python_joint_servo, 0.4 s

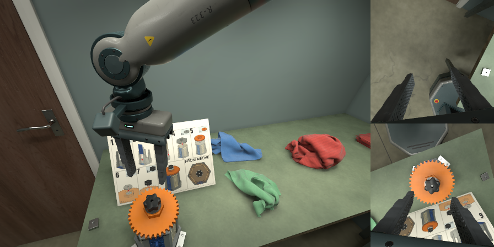R joints 142 3 -114 112 -42 60 103, 402 68 321, 0 0 -100, 33 94 0, 70. L joints 129 88 -107 117 -79 109 -111, 402 540 268, 0 0 -100, 63 -78 0, 70. Torso joints 679. Base. Camera 143 -4 625, 84 -7 -54, -8 -100 0
right.servo_j([2.483, 0.060, -1.992, 1.963, -0.726, 1.055, 1.797])
right.gripper.move(0.070)
left.servo_j([2.251, 1.543, -1.871, 2.035, -1.380, 1.903, -1.938])
left.gripper.move(0.070)
torso.move(0.679)
base.move(0.000, 0.000, 0.000)

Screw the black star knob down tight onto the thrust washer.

finish()
